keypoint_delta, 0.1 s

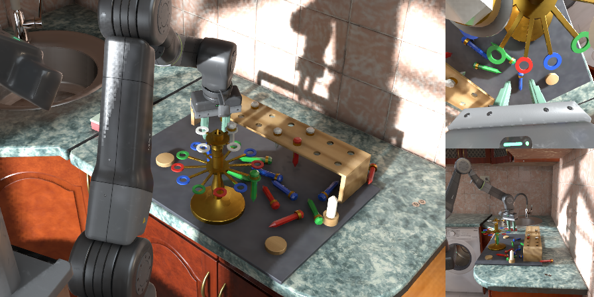R -18 869 1226, -4 99 15, -96 0 -27, 38. Base. Camera 996, 0 60 80, 100 0 0

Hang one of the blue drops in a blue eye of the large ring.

R489543525507501489505502500 B500500500
